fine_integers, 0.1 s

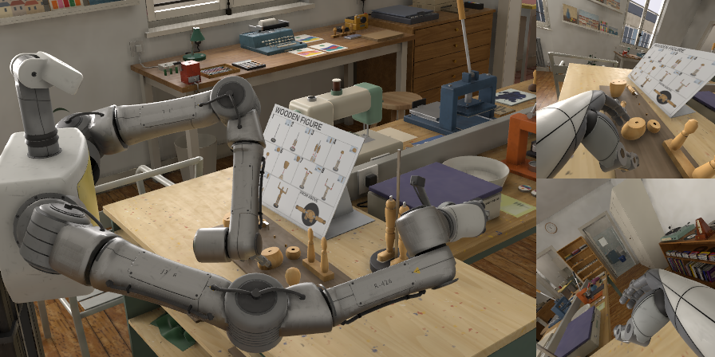R 872 -157 281, 14 91 -39, 99 -15 0, 39, tips 14 23 134, 26 78 136, 7 78 135, -11 43 71. L 494 110 77, 69 23 -68, 32 -95 0, 59, tips 12 -13 134, 26 -88 135, 7 -88 135, -11 -43 71. Base. Camera 328 -1374 939, 12 91 -40, 99 -15 -5
87183,-15691,28053,-16317,-14013,-10842,3859,1403,2302,13423,2575,7779,13565,657,7784,13517,-1071,4338,7140,49434,10997,7679,-27301,-4510,-11920,5931,1236,-1284,13432,2567,-8843,13507,682,-8826,13530,-1090,-4331,7097,0,0,0

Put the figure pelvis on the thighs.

87202,-15552,28062,-16328,-14028,-10833,3862,1436,2304,13427,2578,7864,13498,655,7787,13514,-1074,4359,7144,49132,13103,7702,-27821,-4958,-10540,5915,1213,-1264,13429,2565,-8865,13508,679,-8839,13528,-1092,-4330,7106,3,-2,3
